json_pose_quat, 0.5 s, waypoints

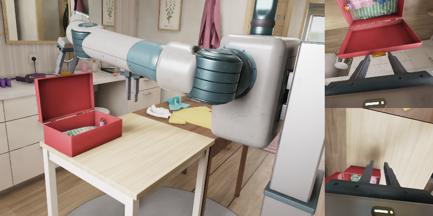R 706 -184 176, -1 0 -100, -100 -3 1, 36. L 907 67 318, 48 1 -88, -2 100 0, 64. Base. Camera -161 769 534, 55 -78 -30, -80 -59 7
{"right": {"position": [0.706, -0.184, 0.176], "rotation": [0.003, 0.719, -0.695, -0.001], "gripper": 0.036}, "left": {"position": [0.907, 0.067, 0.318], "rotation": [0.245, -0.008, 0.969, 0.002], "gripper": 0.064}, "base": [0.000, 0.000, 0.000]}

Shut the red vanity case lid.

{"right": {"rotation": [0.002, 0.719, -0.695, 0.000]}, "left": {"position": [0.909, 0.067, 0.314], "rotation": [0.246, -0.007, 0.969, 0.002]}}
